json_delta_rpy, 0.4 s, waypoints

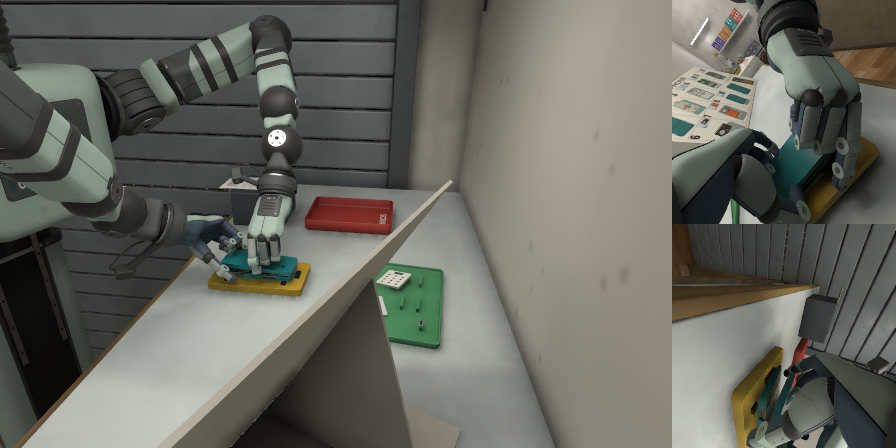R 377 106 29, 74 21 -64, -28 96 0, 51, tips 12 -4 105, 13 83 105, 5 37 62, -8 34 55. L 418 118 27, 0 -1 -100, -29 96 -1, 26, tips 13 -13 91, 13 -66 91, 5 -37 56, -8 -34 50. Base. Camera 773 -390 376, -37 83 -41, 91 41 1

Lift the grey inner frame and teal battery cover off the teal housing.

{"right": {"position": {"x": -2.4, "y": -0.6, "z": 3.0}, "grip": 0.62, "thumb": {"thumb_x": 0.0, "thumb_y": 1.6, "thumb_z": 0.0}, "index": {"index_x": 0.1, "index_y": -2.4, "index_z": -0.2}, "middle": {"middle_x": 0.0, "middle_y": 0.0, "middle_z": 0.8}, "ring": {"ring_x": 0.0, "ring_y": 0.0, "ring_z": 0.2}}, "left": {"position": {"x": 0.0, "y": -0.2, "z": 0.1}, "grip": 0.13, "thumb": {"thumb_x": 1.0, "thumb_y": -4.1, "thumb_z": -1.0}, "index": {"index_x": 0.9, "index_y": 4.0, "index_z": -1.0}, "middle": {"middle_x": 0.0, "middle_y": 0.0, "middle_z": 2.0}, "ring": {"ring_x": 0.0, "ring_y": 0.0, "ring_z": 1.0}}, "base": {"forward": -0.2, "left": -0.2, "turn_left": 0.0}}
